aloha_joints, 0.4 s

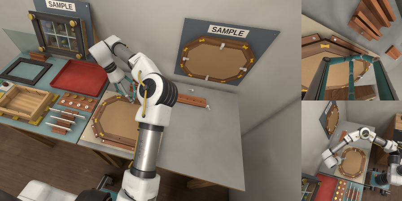R joints 133 3 -122 66 -63 102 -41, 603 -28 904, -10 -44 -89, 5 -90 44, 4, tips 0 -4 197, 9 4 199, -10 4 198. Torso joints 174. Base. Camera 186 -238 1583, 53 13 -84, 25 -97 1
[2.323, 0.049, -2.126, 1.154, -1.094, 1.787, -0.711, 0.02, 0.000, -0.004, 0.197, 0.009, 0.004, 0.199, -0.010, 0.004, 0.198, 0.174, 0.000, 0.000, 0.000]

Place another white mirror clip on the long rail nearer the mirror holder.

[2.317, 0.050, -2.125, 1.163, -1.099, 1.778, -0.711, 0.00, 0.000, 0.001, 0.195, -0.009, -0.002, 0.192, 0.008, -0.001, 0.191, 0.174, 0.000, 0.000, 0.000]
